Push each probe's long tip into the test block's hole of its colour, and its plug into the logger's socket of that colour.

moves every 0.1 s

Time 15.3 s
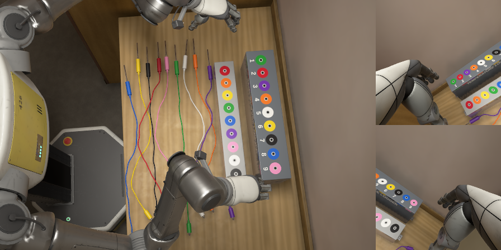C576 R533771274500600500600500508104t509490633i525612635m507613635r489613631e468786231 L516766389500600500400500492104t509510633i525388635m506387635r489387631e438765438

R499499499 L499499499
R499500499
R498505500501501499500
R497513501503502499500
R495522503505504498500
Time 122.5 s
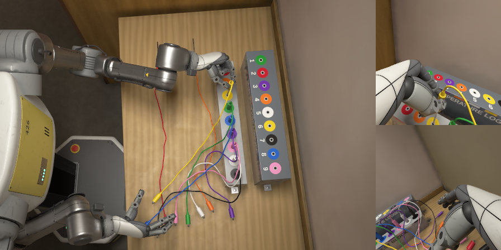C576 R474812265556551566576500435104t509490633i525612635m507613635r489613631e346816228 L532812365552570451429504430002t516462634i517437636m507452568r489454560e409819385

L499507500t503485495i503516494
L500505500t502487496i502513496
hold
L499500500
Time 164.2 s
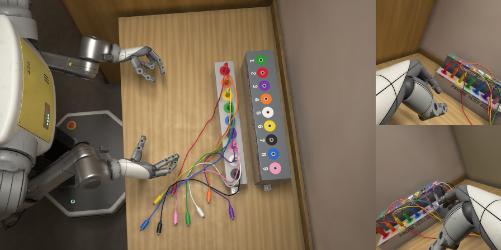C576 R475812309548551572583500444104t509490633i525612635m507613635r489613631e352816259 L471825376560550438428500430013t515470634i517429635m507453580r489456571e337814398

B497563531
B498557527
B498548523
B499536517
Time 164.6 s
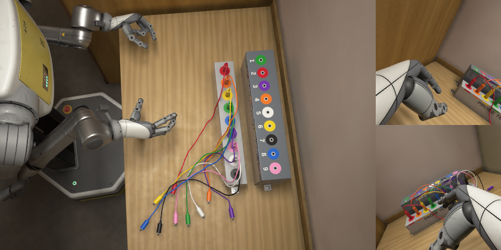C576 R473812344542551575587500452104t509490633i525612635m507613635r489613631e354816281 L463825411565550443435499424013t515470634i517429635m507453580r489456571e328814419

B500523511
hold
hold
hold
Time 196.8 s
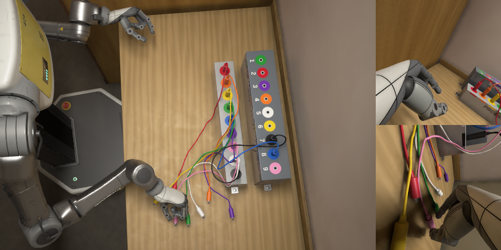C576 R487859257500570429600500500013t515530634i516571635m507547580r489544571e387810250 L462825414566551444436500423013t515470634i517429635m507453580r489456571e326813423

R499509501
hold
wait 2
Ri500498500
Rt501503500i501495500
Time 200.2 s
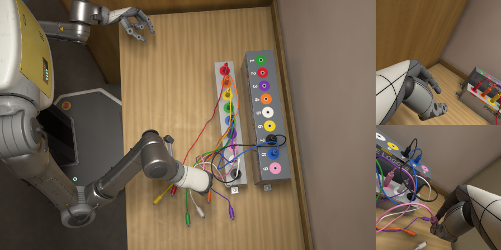C576 R510816282509599488596488474003t516537634i517562636m507549567r489547559e414816265 L462825414566551444436500423013t515470634i517429635m507453580r489456571e326813423

R535479521518506493500t502519494i503481493m500499501r500499501
R537480519518506493500t502517494i503483493
R539483518518506493500t502521493i503480492
R541486515518506493500t503524491i505476490
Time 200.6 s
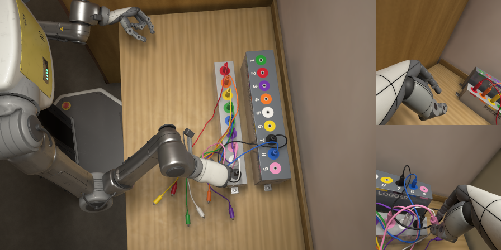C576 R526809291518598512592488463002t516537634i517562636m507548568r489546560e427817276 L462825414566551444436500423013t515470634i517429635m507453580r489456571e325813423

R543488512518506493500t503527489i505473488
R544491508519506493500t504530487i506470485
R545496506519506493500t504533485i507467483
R545501501518507493500t504534484i507466482
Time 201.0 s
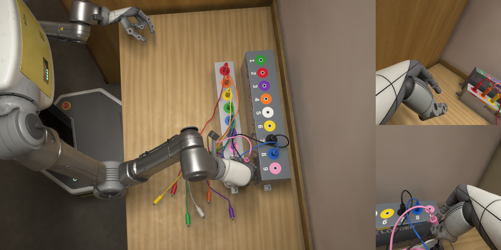C576 R545805296527589536588493452002t516538634i517562636m507548568r489546560e438814285 L462825414566551444436500423013t515470634i517429635m507453580r489456571e325813423

R545506497518507493500t504534484e518494511
R542512493517506493500t504534484
R537518491516506494500t504534484
R528520491512505495500t504534484
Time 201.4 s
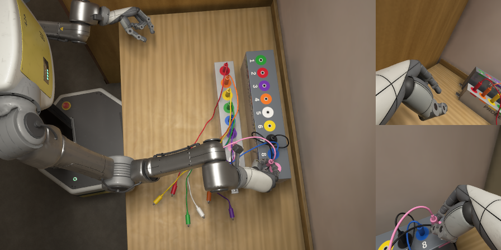C576 R563809295537576554583499444001t516538634i517562636m507548568r489546560e444812289 L462825414566551444436500423013t515470634i517429635m507453580r489456571e325814423

R519519493507504497500t504534484
R509512495503502498500t504534484
Rt504534484
R499500499t504531487i507468484
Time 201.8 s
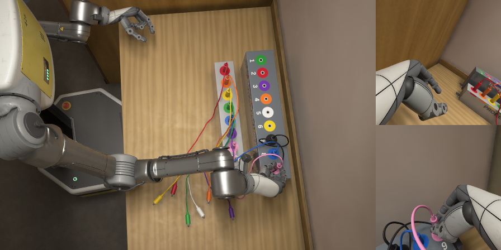C576 R569814294541570558581501442001t516538634i517562636m507548568r489546560e446811290 L462825414566551444436500423013t515470634i517429635m507453580r489456571e325814423

Rt503523491i505476489m500501499r500501499
Rt502516495i503483494
Rt502516495
Rt502516495
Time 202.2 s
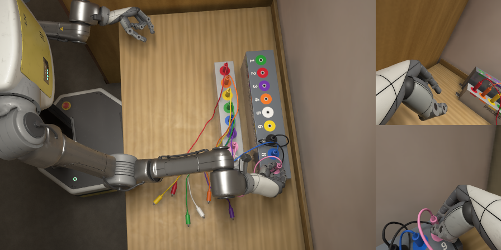C576 R569814294541571558581501442003t516537634i517562636m507549567r489547559e446811290 L462825414566551444436500423013t515470634i517429635m507453580r489456571e325814423

Rt502517494m500499501
R498501500499500498500t502517494r500499501
R497505500498500496500t502517494
R497507500t502516494
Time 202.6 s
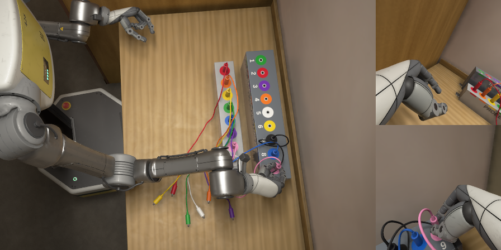C576 R569815293543570557581498442002t516537634i517562636m507548568r489547560e444812290 L462825414566551444436500424013t515470634i517429635m507453580r489456571e325814423

R499506501500500498500t502516495
R499506501500500499500t502516495
R499506500t502517495
R499507500
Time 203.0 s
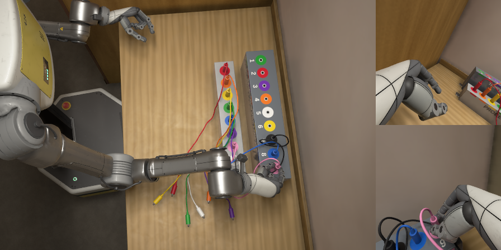C576 R569818293544570557581496442002t516537634i517562636m507548568r489546560e443813291 L462825414566551444436500424013t515470634i517429635m507453580r489456571e325814423

R500511500t502520493i503479491
R500515501t503524491i504476489
R501516501t503527489i505473487
R501516501t504530487i506471486
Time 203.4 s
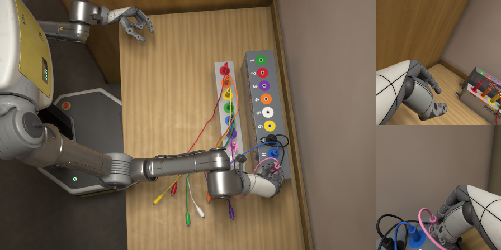C576 R568820294545569557581495442002t516536634i519560635m507548568r489546560e442813291 L461825415566550444436500424013t515470634i517429635m507453580r489456571e326814423

Rt504534485i505469484
Rt504536484i505467483
Rt504536484
Rt504536484
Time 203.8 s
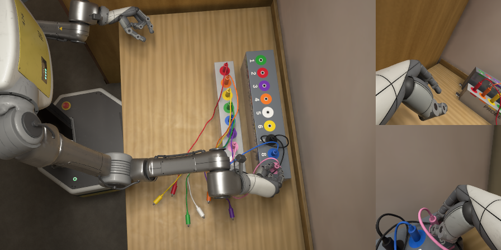C576 R569820294545569557581495442002t516536634i518560635m507548568r489546560e442813291 L461825415566550444436500424013t515470634i517429635m507453580r489456571e326814423

R501512500t504535484i505468483
R501506500t504533485i505470484
R501500500t504532486i505471485
R500493501t504531487
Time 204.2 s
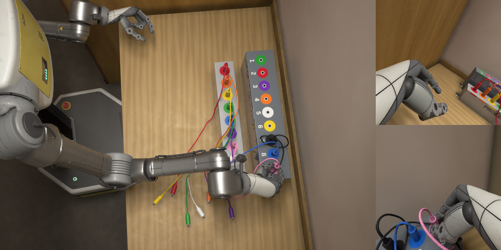C576 R569820294544569557581496442002t516536634i518560635m507548568r489546560e443813291 L461825415566550444436500423013t515470634i517429635m507453580r489456571e326814423

R499488501t504531487i505472486
R498485501t503531487
R498484501t503531487
R497491500t503527490i505476489
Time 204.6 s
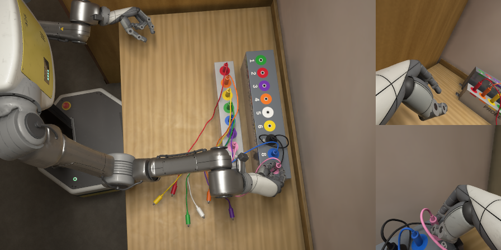C576 R569815294544570557581496442002t516536634i517560635m507548568r489546560e444813291 L462825414566551444436500423013t515470634i517429635m507453580r489456571e325814423

Rt502519494i503483494m500501499r500501499
Rt501515496i502488496
Rt501515495i502487495
Rt501515496
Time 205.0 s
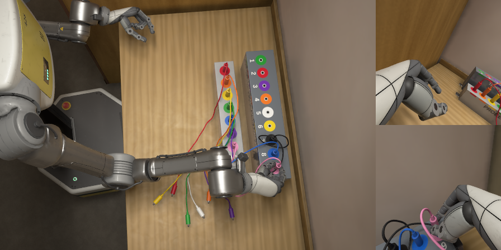C576 R569815294544570557581496442004t516536635i517561636m507549567r489547559e444813291 L462825414566551444436500423013t515470634i517429635m507453580r489456571e325814423

Rt501515496m500499501r500499501
Rt501515496
Rt501515495
R498499501t500515495
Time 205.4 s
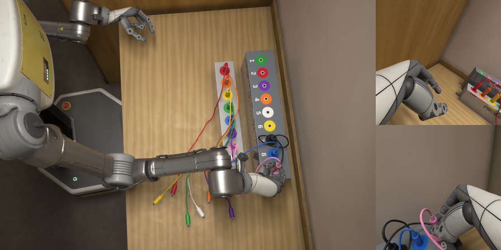C576 R569815294544570557581496442003t516535635i517561636m507548568r489546560e444813291 L462825414566551444436500423013t515470634i517429635m507453580r489456571e325814423

R494497503t500515495
R490496505t500515495
R489499506501500500500t500515495e492504499
R491505505t500515495e492503494
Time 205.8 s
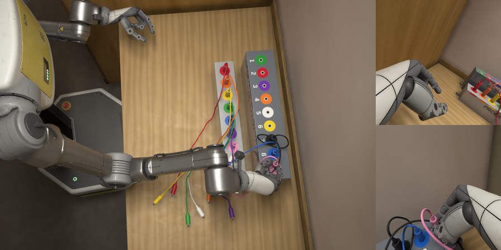C576 R566814295544570557581496442003t516535635i517561636m507548568r489546560e441814291 L462825414566551444436500424013t515470634i517429635m507453580r489456571e325814423

R498507501502500500500t501515495
R505506497t501515495
R509503493501499501500t501515495
R509501493t501515496
